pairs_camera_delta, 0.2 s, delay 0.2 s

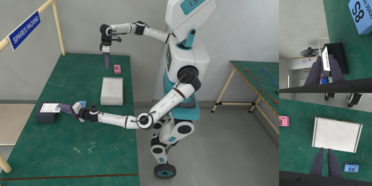R -230 -194 1273, -9 76 65, 7 65 -75, 13. L -490 90 1119, -91 -16 38, 15 74 66, 23. Base. Camera 927, 10 -75 -65

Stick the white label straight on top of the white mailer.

R: position x=+0 y=+0 z=+0 | L: position x=+0 y=+0 z=-1 rotation rx=+0.0 ry=-0.1 rz=-0.1 grip=-23
